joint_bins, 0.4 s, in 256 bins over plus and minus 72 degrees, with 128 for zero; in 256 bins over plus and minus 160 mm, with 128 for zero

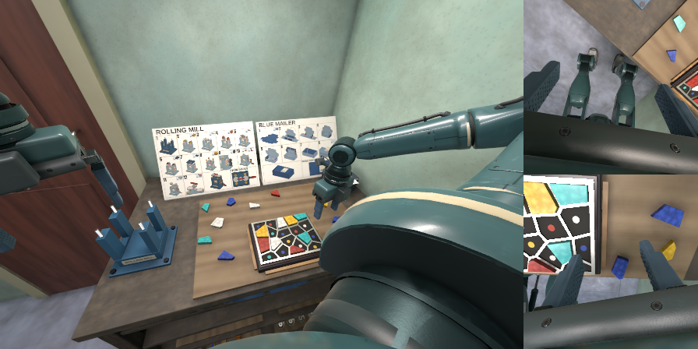R joints 34 116 -56 125 98 -62 26, 255 -467 123, 0 0 -100, -20 -98 0, 64. L joints 112 21 -85 94 -68 101 -104, 414 44 336, 0 0 -100, 0 -100 0, 110. Torso joints 408. Base. Head -41 35. Camera 95 -57 533, 62 -54 -57, -66 -75 0

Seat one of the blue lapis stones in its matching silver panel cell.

125 124 109 105 131 144 123 149 128 128 128 128 128 128 128 255 128 128 128 128 128 128
